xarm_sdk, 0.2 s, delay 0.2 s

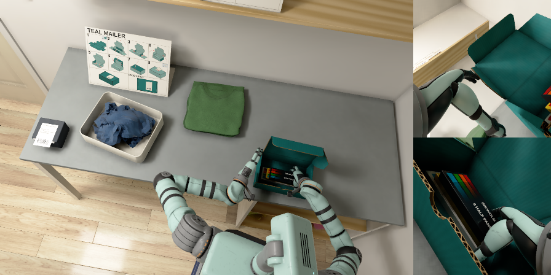R 512 -98 10, 1 0 -100, 93 38 1, 81, tips 13 -13 102, 17 90 103, 3 94 101. L 495 104 127, 81 -13 -57, -57 8 -82, 81, tips 12 19 99, 18 -97 100, 3 -98 100. Base. Camera -120 177 1496, 42 11 -90, 36 -93 5
right.set_servo_cartesian([512.0, -98.4, 10.4, 179.6, 0.1, 112.2])
right.set_gripper_position(850)
right.move_thumb(12.7, -12.8, 101.9)
right.move_index(17.5, 90.4, 102.9)
right.move_middle(2.8, 94.4, 101.4)
left.set_servo_cartesian([494.5, 104.4, 126.7, -125.0, -0.3, -98.7])
left.set_gripper_position(850)
left.move_thumb(12.4, 19.2, 98.7)
left.move_index(17.5, -96.5, 99.6)
left.move_middle(3.0, -98.3, 100.0)
base.move(0.0, 0.0, 0.0)

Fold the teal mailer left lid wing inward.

right.set_servo_cartesian([512.2, -99.6, 0.9, 180.1, 0.0, 112.3])
right.set_gripper_position(818)
right.move_thumb(12.5, -6.3, 103.5)
right.move_index(17.5, 89.8, 103.5)
right.move_middle(3.1, 93.1, 103.1)
left.set_servo_cartesian([493.3, 69.8, 129.5, -125.0, 0.2, -91.9])
left.move_thumb(12.3, 18.4, 97.9)
left.move_index(20.5, -99.3, 98.4)
left.move_middle(3.1, -98.4, 100.0)
base.move(0.0, -0.1, 0.0)
